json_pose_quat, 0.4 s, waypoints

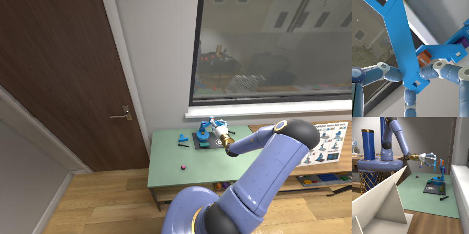R 607 -180 1039, 100 5 -9, -7 96 -28, 27, tips 0 -21 131, 22 11 132, -17 10 131. Base. Camera 24 144 1622, 74 -6 -66, -8 -100 0
{"arm": {"position": [0.607, -0.180, 1.039], "rotation": [0.671, -0.123, 0.727, -0.080], "gripper": 0.027, "thumb": [0.000, -0.021, 0.131], "index": [0.022, 0.011, 0.132], "middle": [-0.017, 0.010, 0.131]}, "base": [0.000, 0.000, 0.000]}

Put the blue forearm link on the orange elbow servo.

{"arm": {"position": [0.611, -0.180, 1.037], "rotation": [0.676, -0.111, 0.724, -0.075], "gripper": 0.012, "thumb": [0.000, -0.019, 0.130], "index": [0.005, 0.005, 0.120], "middle": [-0.007, 0.011, 0.127]}}
